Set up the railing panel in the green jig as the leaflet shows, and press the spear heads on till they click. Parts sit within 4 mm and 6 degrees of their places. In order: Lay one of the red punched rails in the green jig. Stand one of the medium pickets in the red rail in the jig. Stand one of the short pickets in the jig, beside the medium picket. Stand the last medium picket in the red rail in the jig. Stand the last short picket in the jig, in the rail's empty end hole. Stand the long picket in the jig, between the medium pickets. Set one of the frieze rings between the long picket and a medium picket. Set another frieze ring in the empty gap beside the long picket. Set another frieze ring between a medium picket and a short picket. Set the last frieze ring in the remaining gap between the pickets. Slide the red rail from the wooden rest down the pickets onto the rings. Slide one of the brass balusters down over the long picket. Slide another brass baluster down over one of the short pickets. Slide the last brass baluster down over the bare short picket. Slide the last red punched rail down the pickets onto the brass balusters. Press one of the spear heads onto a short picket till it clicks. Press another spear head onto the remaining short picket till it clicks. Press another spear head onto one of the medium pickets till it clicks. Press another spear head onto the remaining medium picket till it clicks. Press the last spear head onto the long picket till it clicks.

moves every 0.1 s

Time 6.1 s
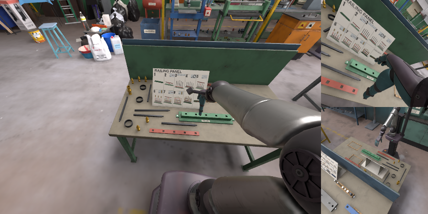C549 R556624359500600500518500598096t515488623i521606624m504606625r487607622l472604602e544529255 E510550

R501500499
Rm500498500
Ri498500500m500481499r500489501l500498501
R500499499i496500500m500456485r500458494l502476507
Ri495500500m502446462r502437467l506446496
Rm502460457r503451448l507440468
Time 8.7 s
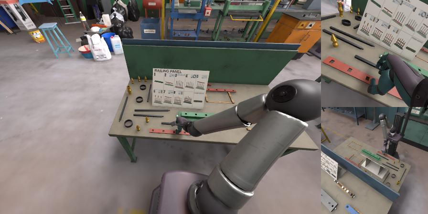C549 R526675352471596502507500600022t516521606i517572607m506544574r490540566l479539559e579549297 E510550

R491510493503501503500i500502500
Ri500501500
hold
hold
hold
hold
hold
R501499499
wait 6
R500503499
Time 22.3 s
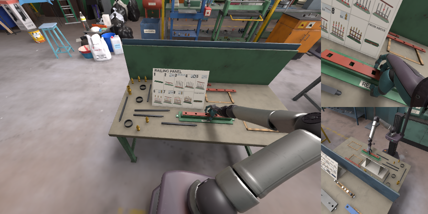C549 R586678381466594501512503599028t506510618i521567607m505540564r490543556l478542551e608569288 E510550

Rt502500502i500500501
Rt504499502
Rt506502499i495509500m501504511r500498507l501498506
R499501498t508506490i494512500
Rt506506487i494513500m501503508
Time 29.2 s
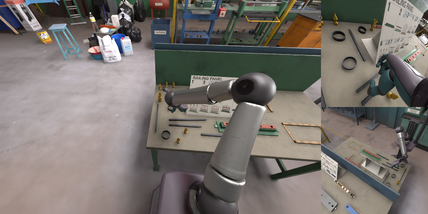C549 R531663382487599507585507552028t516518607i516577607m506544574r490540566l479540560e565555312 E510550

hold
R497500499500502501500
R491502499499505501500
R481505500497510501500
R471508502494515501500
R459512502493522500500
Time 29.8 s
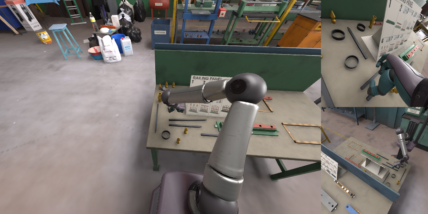C549 R526665382487599506590510543028t516518607i516577607m506544574r490540566l479540560e561558317 E510550

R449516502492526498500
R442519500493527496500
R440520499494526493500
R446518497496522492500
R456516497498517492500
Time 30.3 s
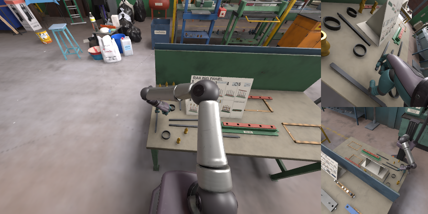C549 R505672382493600500599507509028t516518607i516577607m506544574r490540566l479540560e539576331 E510550

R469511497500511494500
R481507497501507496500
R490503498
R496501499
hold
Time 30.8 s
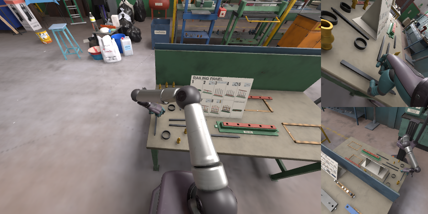C549 R494676382500600500600500495028t516518607i516577607m506544574r490540566l479540560e529583333 E510550

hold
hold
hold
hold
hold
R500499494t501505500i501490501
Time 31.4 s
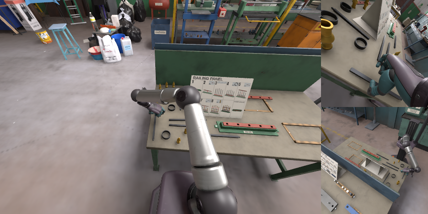C549 R494676382500600500600500495028t516518607i516577607m506544574r490540566l479540560e528583333 E510550

R498499488
R496499477i501495500
R494500468i500497500
R493504466t500501500
R494508470t499498500i500498500
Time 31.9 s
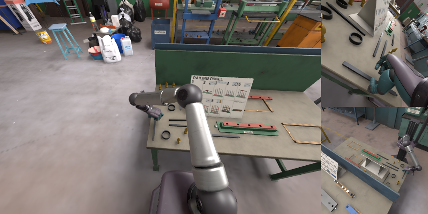C549 R492676374500600500600500495018t517523607i517568608m506544574r490540566l479540560e529580332 E510550

R496515481t500504498i501494497m500500499r500500499l500500499
R499519490t501505499i500500499m499500500r499500500l500499500
R500523496t501505499i501497499m500500499r500500499l500500499
R501522498t500502501i499503501m500500501r500500501l500500501
R501517499
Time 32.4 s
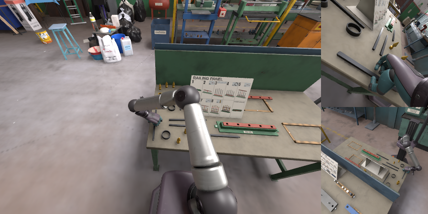C549 R491684368500600500600500495012t517527606i518564607m506543574r490540566l478539559e527583333 E510550

R501512499
hold
Rr500500499
hold
hold
Rt501505500i501495500
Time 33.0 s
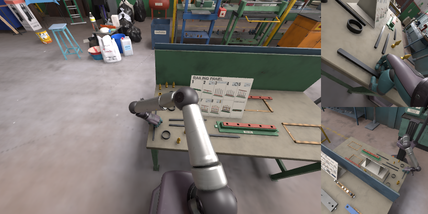C549 R491688368500600500600500495012t517528607i517567608m506543575r490540566l478539560e527585334 E510550

hold
Ri500495500
Ri500495500
Rt500496500i501495500
Ri501495500
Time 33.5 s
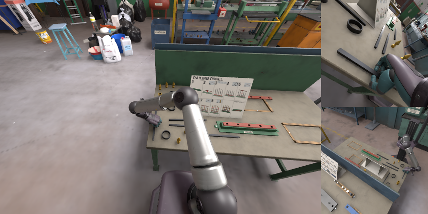C549 R491688368500600500600500495006t518530607i519558608m506543575r490540566l478539560e527585334 E510550

Ri501495500
Ri500495500
Rt500503499i500498499m500500499l501500499
R500500499t501511496i502493495m500500497r500500498l501500498
Rt502519491i503486489m500500497r500500497l501500497
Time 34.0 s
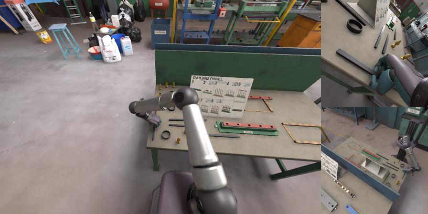C549 R491688368500600500600500495003t518532606i520555607m506543573r490540565l479539559e527585334 E510550

Rt503522488i504482486m500500497r500500497
Rt502520488i503481485m500500497r500500497l501500497
Rt503522486i505478483m500500497r500500497
Rm500500497r500500497l500500498
Rm500500497r500500497l500500498
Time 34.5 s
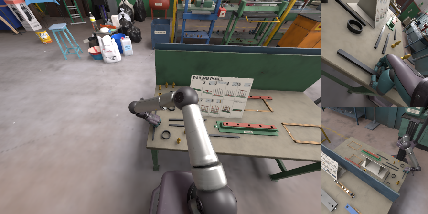C549 R491688368500600500600500495002t517533607i519556609m506544568r490540560l479539555e527585334 E510550

hold
Rt503522485m500500497r500501498l500501498
R501498498
R501493498
R501485498500501501500m500501498r500501499l500501499
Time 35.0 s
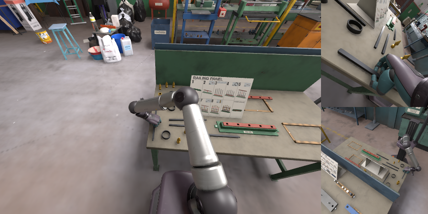C549 R491687368500600500600500495001t517534607i518556609m506544565r490541558l479540552e527585333 E510550

R501474499
R501470500
R501473499i506477481m500501499r499501499l500501499
R501481499
R500489499
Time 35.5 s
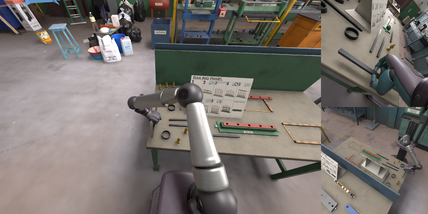C549 R491677368499600500600501494002t517534607i518556609m506545562r490542556l478542551e529579331 E510550

hold
hold
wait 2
Rm499495501r500501499
hold
hold
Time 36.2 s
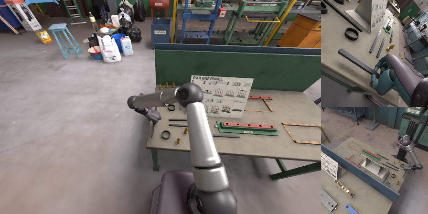C549 R491677368499600500600501494000t517534607i518556609m506541563r490543556l478542551e529579331 E510550

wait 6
R504496500500498500500
R509494501499495500500
R517489503498490499500
R524484507497485499500
R534478512497479497500
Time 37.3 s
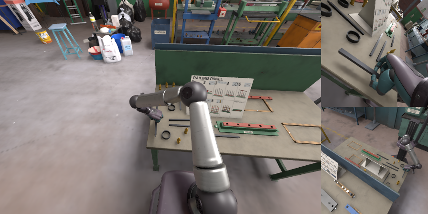C549 R494675369500600498600500502000t517534607i518556609m505540563r490543556l478542551e533575330 E510550

R542473516496474496500
R549470520496469493500
R552468522497466490500
R553468524498464487500
R553469525500464486500
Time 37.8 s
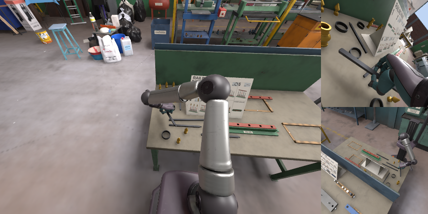C549 R515662378513599495588491547000t518534607i518556609m505540563r490543556l478542551e546563323 E510550

R554471524501464484500
R554472522503464483500
R554473518504465482500
R555474514505465481500
R557475509506466481500
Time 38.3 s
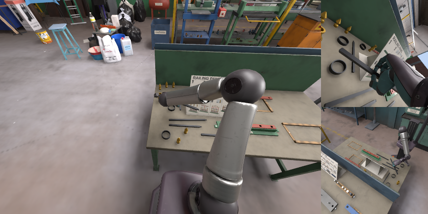C549 R539651388536593512547471584000t518534607i518556609m505540563r490543556l478542551e557551310 E510550

R559476505507466481500
R560477500508467481500
R560478495508468481500e528483460
R559481490507469482500e533488461
R558483487507471483500e538494462
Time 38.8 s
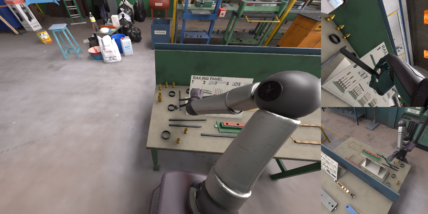C549 R565641390548577542493456590000t518534607i518555609m505540563r490543556l478542551e567542293 E510550

R556485485507473484500
R554486483508474485500
R554486482508475485500
R554487480508476485500e550514458
R555488478509476484500e551519456
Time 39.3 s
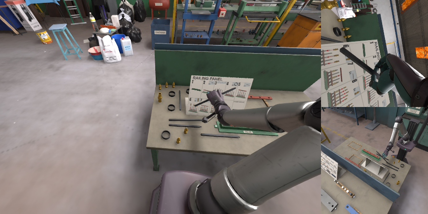C549 R586635385545562565453455576000t518534607i519555609m505540563r490543556l478542551e585543277 E510550

R557488476510476483500
R560489474511475482500
R561491472511475481500
R562495469512475479500
R561500468513475477500
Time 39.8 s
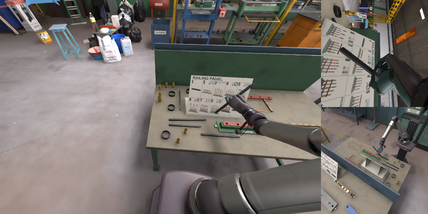C549 R612629375530537588416466543000t518534607i519555609m505540563r490543556l478542551e601552262 E510550

R558504468514476475500
R551510471514479476500e534537494
R543515476514482478500
R533520481512486481500
R524522487510490485500
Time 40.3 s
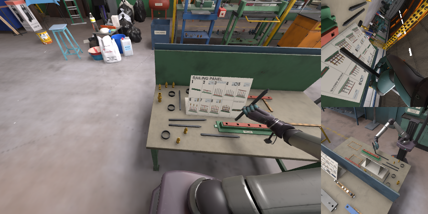C549 R631632364512512599401490513000t518534607i519555609m505540563r490543556l478542551e614566260 E510550

R514522491507494489500
R507519495504497493500
R502514498502498497500
R500509499501499499500
R499506499
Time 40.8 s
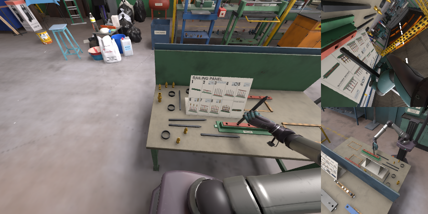C549 R636641361505503600400502504000t518534607i519555609m505540563r490543556l478542551e619575261 E510550

R499502499
hold
hold
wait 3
R497498499
hold
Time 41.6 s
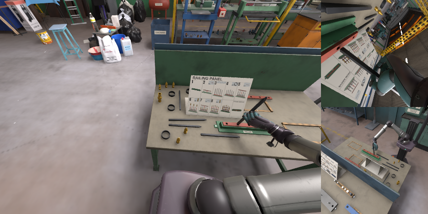C549 R636642361505503600400502504000t518534607i518555609m505540563r490543556l478542551e619575261 E510550

hold
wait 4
R500499499500501500500
R502499499500502500500
R504500498500503500500
R503501498
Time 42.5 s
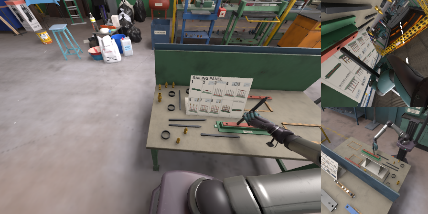C549 R637642361506503600400502506000t518533607i518555609m505540563r490543556l478542551e619575261 E510550

R501503498
R499504499
R498504499
R497504499499500497500
R495503499499500495500
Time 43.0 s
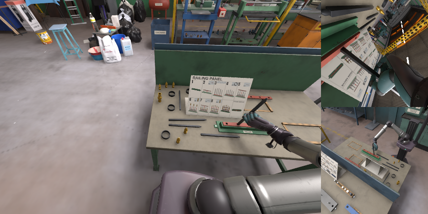C549 R637644361507503600400503507000t518533607i518555609m505540563r490543556l478542551e620576261 E510550

R493502499499500494500
R493503499500500495500
R495504499500500496500
R497505500e502504498
R498505500
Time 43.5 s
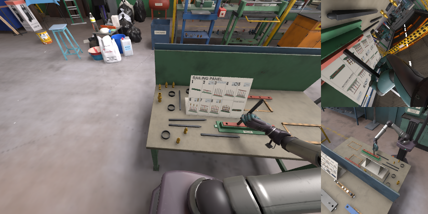C549 R636646361508503600401510507000t519533607i518555609m505540563r490543556l478542551e619575261 E510550

R498506499
R499506499
R499507499
R499506499
R499506499
